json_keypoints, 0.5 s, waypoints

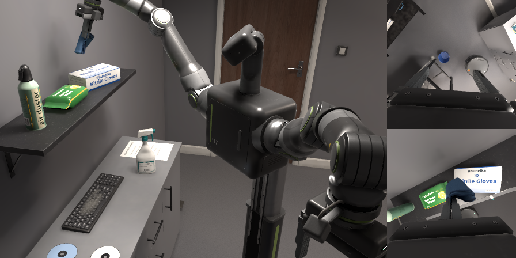R 397 -648 1612, 27 -15 -95, -88 -44 -18, 3. L 471 641 1479, 0 0 -100, 0 -100 0, 110. Camera 872 831 1920, -51 -73 -45, -82 57 2
{"right": {"points": [364.7, -629.8, 1725.9, 406.7, -642.9, 1613.7, 386.6, -653.0, 1609.7]}, "left": {"points": [471.6, 640.7, 1598.8, 471.2, 575.7, 1478.8, 471.5, 705.7, 1478.8]}}

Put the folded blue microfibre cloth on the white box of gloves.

{"right": {"points": [368.1, -669.0, 1732.8, 420.6, -689.7, 1626.5, 403.0, -698.5, 1621.4]}, "left": {"points": [471.1, 640.7, 1599.0, 470.9, 575.7, 1479.0, 471.2, 705.7, 1479.0]}}
